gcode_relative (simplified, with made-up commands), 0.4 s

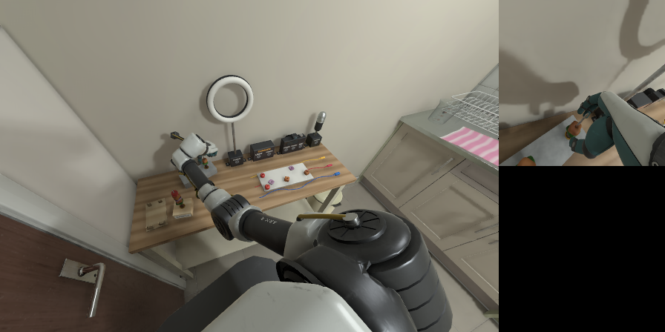R 667 -214 113, 22 13 -97, 52 -86 0, 46, tips 15 16 124, 24 77 125, 6 77 125, -10 41 61, -21 39 56. Base. Head -36 47. Camera 57 -49 697, 55 -40 -74, -59 -81 0

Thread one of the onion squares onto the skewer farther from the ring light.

G91 G1 X-21.1 Y-25.6 Z24.1 A-0.5 B0.7 C2.9 S46.6
M100 (ring) 0.1 0.1 2.1
M100 (little) -0.5 0.2 1.3
